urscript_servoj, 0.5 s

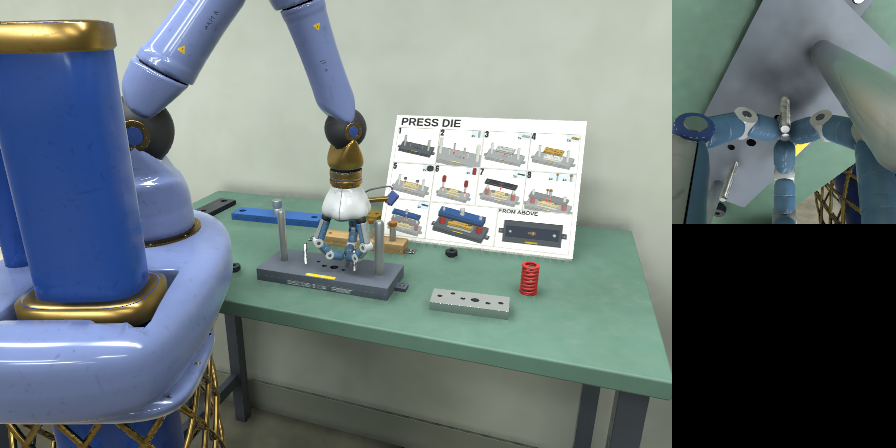R joints 76 31 5 130 -7 20 130, 168 -325 50, 0 1 -100, -96 27 0, 8, tips 0 -12 132, 8 7 132, -12 7 131. Torso joints 584. Base. Camera -790 -335 469, 94 3 -34, 2 -100 -3
servoj([1.3306, 0.5391, 0.0854, 2.2695, -0.1155, 0.3433, 2.2715])
rq_move(240)
set_thumb([0.000, -0.012, 0.132])
set_index([0.008, 0.007, 0.132])
set_middle([-0.012, 0.007, 0.131])
set_torso([0.584])
set_base([0.000, 0.000, 0.0000])

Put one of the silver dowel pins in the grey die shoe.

servoj([1.3390, 0.4231, 0.1142, 2.2951, -0.0866, 0.4440, 2.2371])
rq_move(244)
set_thumb([0.000, -0.011, 0.131])
set_index([0.007, 0.004, 0.130])
set_middle([-0.012, 0.008, 0.131])
set_base([0.000, 0.000, 0.0001])
